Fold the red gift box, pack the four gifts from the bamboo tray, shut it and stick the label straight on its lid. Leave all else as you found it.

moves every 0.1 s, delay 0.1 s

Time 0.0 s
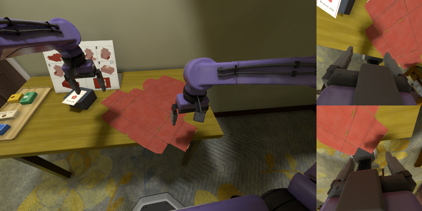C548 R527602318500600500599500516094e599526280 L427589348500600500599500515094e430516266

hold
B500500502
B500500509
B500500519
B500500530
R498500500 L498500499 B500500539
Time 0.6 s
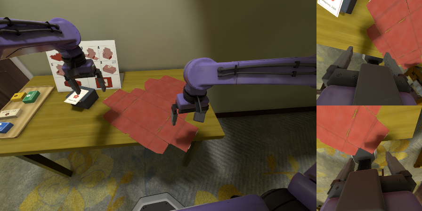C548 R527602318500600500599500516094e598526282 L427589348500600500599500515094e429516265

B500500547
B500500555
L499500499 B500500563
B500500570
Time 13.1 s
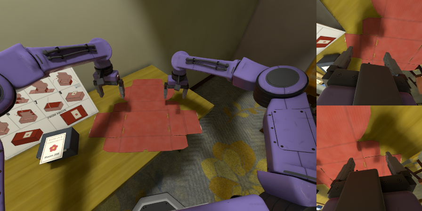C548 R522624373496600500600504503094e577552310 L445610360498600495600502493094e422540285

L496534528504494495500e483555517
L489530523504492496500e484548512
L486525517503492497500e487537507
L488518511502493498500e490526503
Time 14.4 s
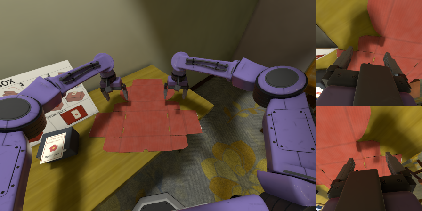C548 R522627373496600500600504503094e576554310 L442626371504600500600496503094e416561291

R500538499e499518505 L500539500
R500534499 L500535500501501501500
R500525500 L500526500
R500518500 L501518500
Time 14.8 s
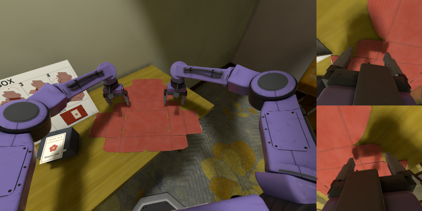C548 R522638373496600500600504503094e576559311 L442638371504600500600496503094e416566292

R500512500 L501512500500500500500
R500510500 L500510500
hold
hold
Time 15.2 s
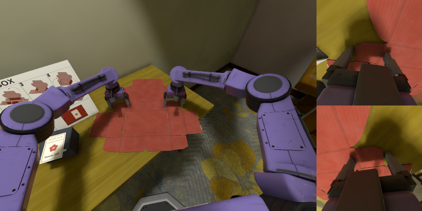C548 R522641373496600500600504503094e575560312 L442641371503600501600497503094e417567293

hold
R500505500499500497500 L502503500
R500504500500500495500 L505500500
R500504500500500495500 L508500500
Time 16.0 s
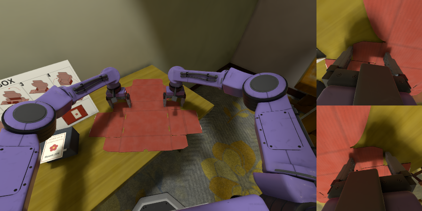C548 R522641373501600500600499503094e573559313 L444641371501600500600499503094e419566293

L510477501500500494500e493492496
L514469501501500484500e482493495
R500505500 L520464501501500477500
L526463501501500474500
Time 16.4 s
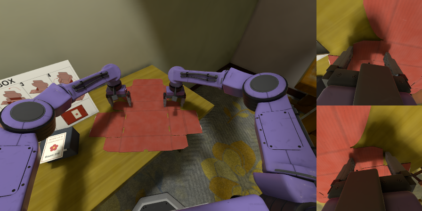C548 R522641373501600500600499503094e573559313 L445634371505600501600495503094e416564292

L532465501501501472500
L537473502500501473500
L540482502500501475481
L540496502500500481500
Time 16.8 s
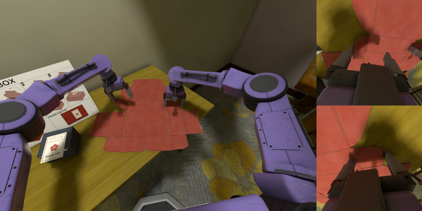C548 R522641374501600501600499503094e573560313 L452622372529596502596471503094e413563291

R500506500 L538511502499500487470
L533522501
L527525501499500496485
R501505501 L519533501
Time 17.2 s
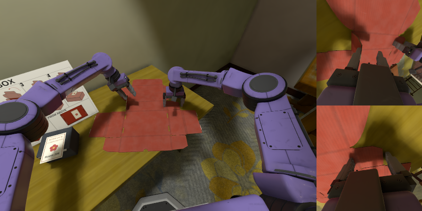C548 R521641374500600501600500503094e573559313 L462622372540591501591460503035e414565292

L517531502
L514531502e507517502
L512532501e506517502
R500503500499500501500 L508528501e505516502
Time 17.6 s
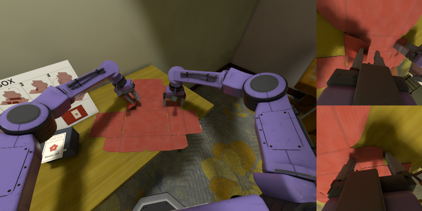C548 R522641373500600500600500503094e573559313 L468631372542591501591458503033e417570293

R500500500499500504500 L505522501
R498500500 L502514501
R495499500500500503500 L501508501
R492500500
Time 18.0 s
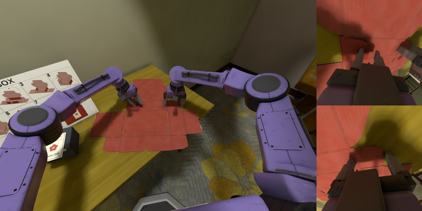C548 R521641373497600500600503503094e574560313 L469636372542591501591458503033e418572293

R491500501500500500500
R494499501500500495500 L501506501
R494496501500500492500
R493487501500500497500
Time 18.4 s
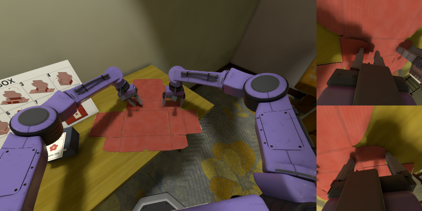C548 R520640373498600500600502503094e571559313 L469636372541591501591459503033e418572294

R490478501500500506500e508493497 L501506501
R486469501499500516500e522495494
R481464500499500523500e529497493
R475463500499500526500e528500493
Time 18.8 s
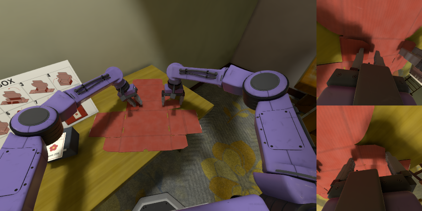C548 R518634373495600500600505503094e575557312 L469637372541591501591459503034e418572294

R470466500499500528500e525503494
R465473500499500527500e519508496
R462483500499500525481e512511499
R462496500499499518500e502513502
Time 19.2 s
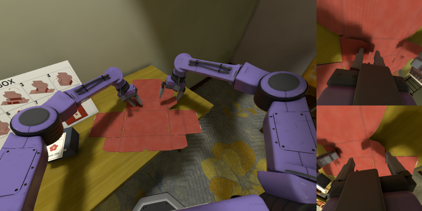C548 R512622374470595499595530503094e581557311 L469637372541591502591459503034e418572294

R464510500499499512460
R467522500499499507475
R472526501500500504481
R480534501
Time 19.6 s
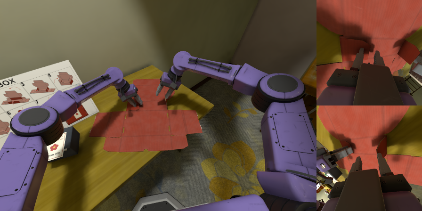C548 R502622373459591498591541503034e579560312 L470637372542591502591458502033e419572294

R484533502 L501506501
R487531501
R489529501
R492524501
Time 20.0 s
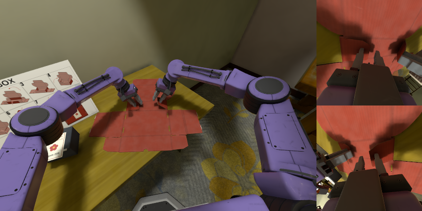C548 R496631372458591499591542503033e575564313 L470636372542591501591458503033e419572294

R494519501
R497513501
hold
R499504501
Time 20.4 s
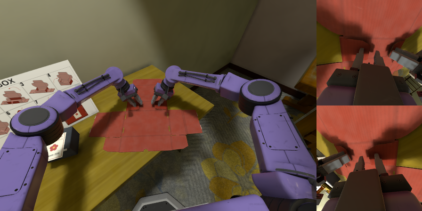C548 R495636372458591499591542503033e573566314 L469637372542591501591458503033e419572294

L501506501
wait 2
R500492501499500496500e498497499 L499495500500500503500
R502481499499500493500e495487499 L498482498500500507500
R504467496500500487500e490475498 L494466494500500512500
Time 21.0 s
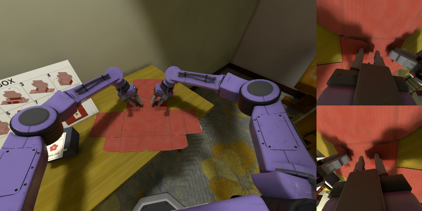C548 R495636372459591499591541503033e573565314 L469636371540591501591460503033e419571293

R504459489501500484516 L490455486500500515511
R502467479501500483500 L485462471500500515500
R499482471501500484526 L480478457500500513517e465462480
R496500464500500486500 L476495445499500510500e453469473
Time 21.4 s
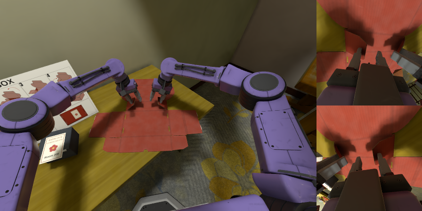C548 R495625369474596499596527503062e569555312 L466625367527596502596473503055e414559290

R494511459500500487516 L473506437499500508511e449475469
R493517455500500487500 L472511432499500507500e450479466
R492519453500500487515 L473512429499500507511e454482464
R493521454500500487500 L473513429499500507500e458485463
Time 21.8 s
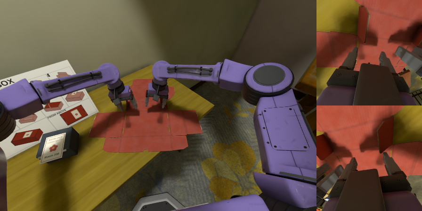C548 R494628356487599500599513503093e567549310 L458626348517598502598482503077e399551280

R493522458500500488500 L472514429498500508511e462487463
R495526469 L472514430498500508500e464490462
R497528480500500495500 L473514431499500507506
R499523490 L477512439499501506500
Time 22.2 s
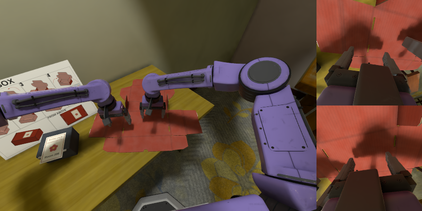C548 R492635344499600500600501503094e562548310 L450630328510600501599490503094e388548269

L481510449499500505500
L488507466
L493504481499500502500
hold
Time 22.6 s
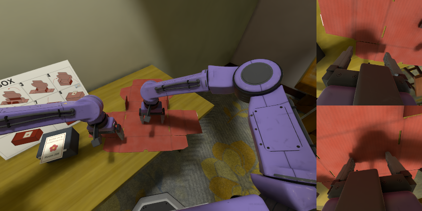C548 R491639343500600500600500503094e560549311 L444633313505600501600495503094e382547261

hold
hold
hold
R500504499 L500513500
R500508500 L500524500e502511509
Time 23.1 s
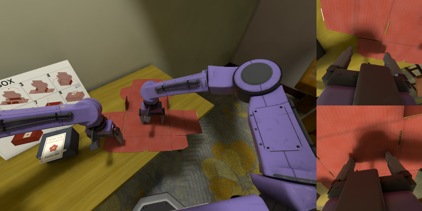C548 R491639342500600500600500503094e560549311 L444633312504600501600496503094e382547261

R500512500 L500527500e502513510
R500513500 L500521500e502510508
R500511500 L503512500e502506506
L505506500
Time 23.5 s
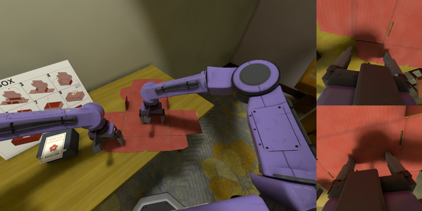C548 R491641343500600500600500503094e560550312 L444640312504600501600496503094e382550264

L507504501
L508502502499500501500
L507500502499500505500
L506496502499500507500
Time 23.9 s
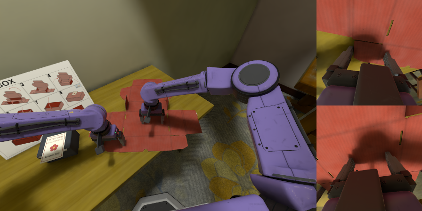C548 R491641343500600500600500503094e560550312 L446641312503600501600497503094e384549267

L506487502500500502500
L509478502500501494500
L513469502501501484500e480505477
R500511500 L518463502501501478500e474511472
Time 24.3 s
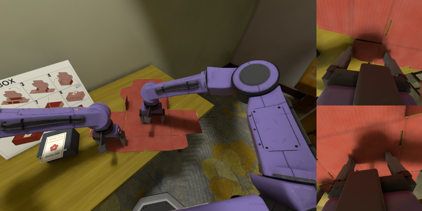C548 R492641343500600500600500503094e560550312 L446637312500600500600500503094e385547266

L525463503501500473500
L530465503501500472500
L535473503501500472500
L539482503500500475481
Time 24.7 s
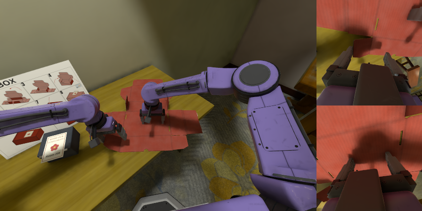C548 R492641344500600501600500503094e561550312 L452625313523597502597477503094e379550258

L538496503500501480500
L537511503499501486473
L533522503
L528526502500500495485e509510519
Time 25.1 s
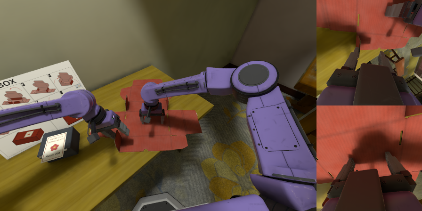C548 R491641344500600501600500503094e559550312 L462620313539592501592461502048e378551260

L520534502
L517531502
L514529502
L511529502
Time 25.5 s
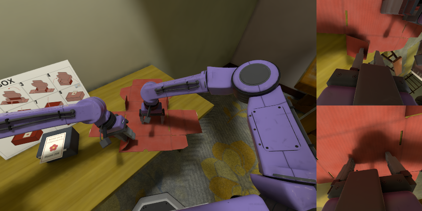C548 R491641343500600500600500504094e560549312 L469629313541591501591459502033e382554266

L508525502500500499500
R500511500 L505520502
L503513501
hold
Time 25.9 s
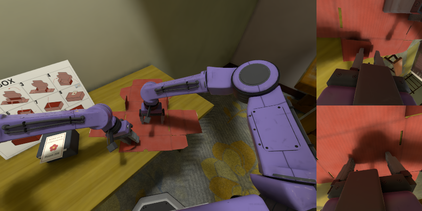C548 R491641343500600500600500503094e560550312 L471636313542591502591458502033e383555269

hold
hold
R500500500 L498494503499500504500e502495501
R502491498 L497483505499500509508
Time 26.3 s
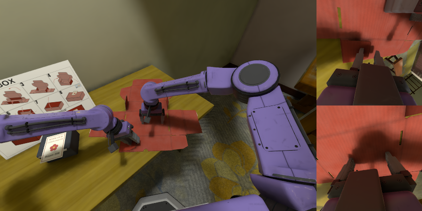C548 R491641343500600500600500503094e560550312 L471636313541591502591459502033e384555269

R512485489e519488495 L496473512499500515500
R524480479500500501500 L497469520500500519523
R536482467 L502482536500500521500
R544488462500500502500 L508499552500500521523e558485539
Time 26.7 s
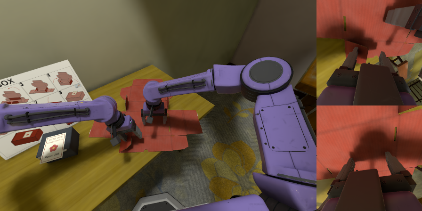C548 R497636338499600500600500503094e567545309 L470629318525597501597475503065e392547272

R548493459 L511514564499500520500e567501546
R549496458499500502500 L512522568499500519506e568513544
R549496456 L510528555500500515500
R547495456499500502500e554495472 L508530539501500511500
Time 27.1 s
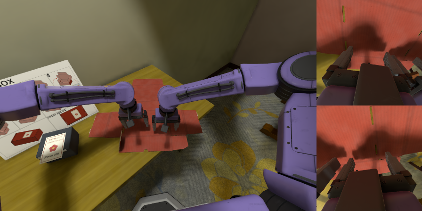C548 R511634325497600500600503503094e584540302 L473633336505600499600495503094e411548285

R542495461e549499473 L504524521
R534497468 L501515511
R522498479
R512499488
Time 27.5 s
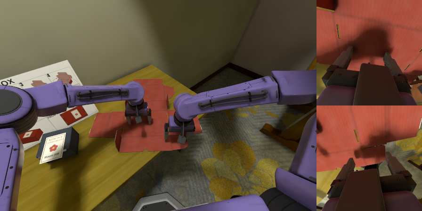C548 R522633315496600500600504504094e597540294 L474639342500600500600500503094e418552289

R505500495
L500501500
hold
hold
R502513499 L500504500
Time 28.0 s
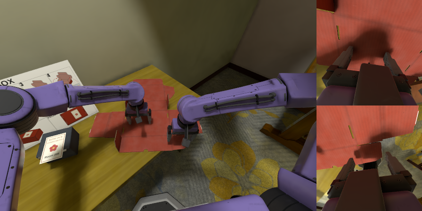C548 R524633314496600500600504504094e598540293 L474640342500600501600500503094e418552289

R503525498500501500500 L500508500
R504528498 L500512500
R502522499 L500513500
R498513500 L500513500
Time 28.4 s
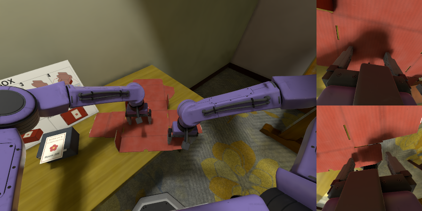C548 R525640314496600500600504503094e597542296 L474641343500600501600500503094e418552290

R495507501e496505505
R493504502e495503505
R492501502
R493499502500500496500
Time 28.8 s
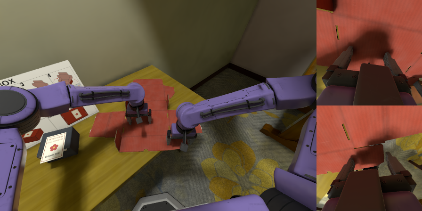C548 R523641314496600500600504503094e595543298 L474641343499600501600501503094e418552290

R494496501500500493500
R494488501500500497500
R492478501500500505500
R488469501499500515500e533505481
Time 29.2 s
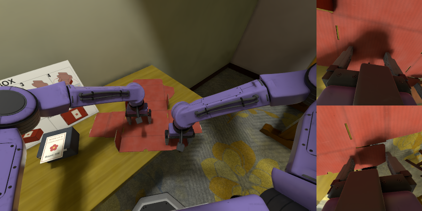C548 R522638314501600500600499503094e592540299 L474641343499600501600501503094e418552290

R483463501499500522500e544514476 L500513500
R477463501498500526500
R471466501498501528500
R466473501499501527500
